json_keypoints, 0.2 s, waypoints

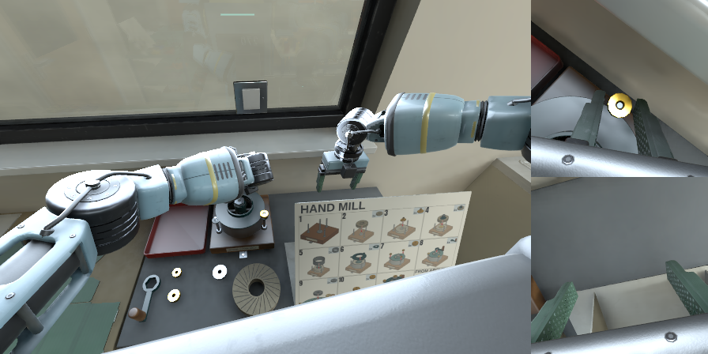R 486 -320 962, -2 -1 -100, -12 -99 1, 97. L 594 -33 921, 57 20 -80, 33 -94 0, 32. Base. Head -12 45. Camera 108 -17 1434, 69 -15 -71, -21 -98 0
{"right": {"points": [487.4, -319.1, 1081.6, 492.4, -262.4, 961.0, 478.7, -378.2, 962.3]}, "left": {"points": [525.7, -56.9, 1016.3, 603.0, -57.3, 920.8, 585.6, -8.2, 920.7]}, "base": [0.0, 0.0, 0.000], "head": [-0.210, 0.785]}

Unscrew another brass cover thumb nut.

{"right": {"points": [487.4, -318.9, 1081.6, 492.4, -262.2, 960.9, 478.7, -378.1, 962.3]}, "left": {"points": [524.6, -55.8, 1015.3, 603.0, -60.1, 920.0, 584.4, -5.2, 919.9]}, "base": [-0.2, 0.0, 0.000], "head": [-0.208, 0.785]}
